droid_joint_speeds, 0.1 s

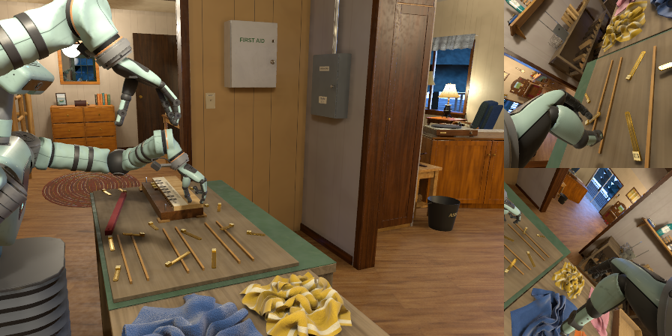R joints 51 136 -11 97 158 -95 40, 379 -413 420, 0 0 -100, 100 0 0, 81, tips 13 -10 103, 18 89 104, 3 90 105. L joints 82 28 -45 91 81 -103 64, 578 -17 125, 3 8 -100, -84 55 1, 14, tips 13 -20 104, 12 -58 105, 6 -37 62. Torso joints 187. Base. Camera 258 -1178 506, 39 89 -23, 92 -40 1

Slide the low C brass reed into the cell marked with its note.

[-0.01, 0.00, 0.01, 0.00, 0.00, 0.00, 0.00, 0.00, 0.000, 0.000, 0.000, 0.000, 0.000, 0.000, 0.000, 0.000, 0.000, 0.30, -0.75, -0.32, -0.85, -0.51, 0.10, 0.42, 0.82, 0.000, 0.000, 0.000, 0.000, 0.000, 0.000, 0.000, 0.000, 0.000, 0.000, 0.000, 0.000, 0.00]
